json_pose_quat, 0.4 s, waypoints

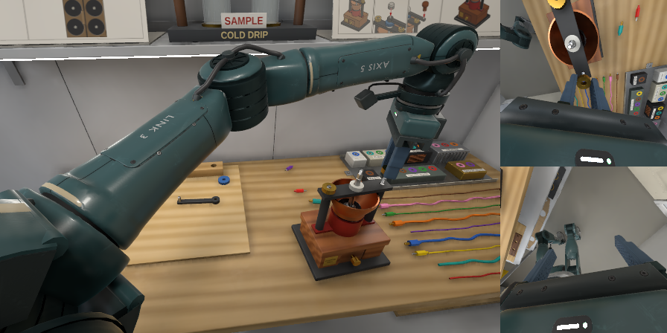R 291 -298 1080, 0 0 -100, 0 -100 0, 110. L 564 40 986, 0 1 -100, 96 29 0, 25. Base. Head 35 35. Camera 102 50 1255, 67 46 -58, 57 -82 0
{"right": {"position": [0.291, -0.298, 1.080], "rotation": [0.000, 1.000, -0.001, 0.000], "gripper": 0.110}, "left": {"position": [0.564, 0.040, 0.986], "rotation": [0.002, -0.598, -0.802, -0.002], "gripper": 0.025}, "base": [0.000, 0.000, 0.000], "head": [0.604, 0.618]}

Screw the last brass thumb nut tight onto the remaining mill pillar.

{"right": {"position": [0.290, -0.299, 1.080]}, "left": {"position": [0.563, 0.041, 0.982], "rotation": [0.002, -0.598, -0.801, -0.002], "gripper": 0.000}, "head": [0.603, 0.618]}
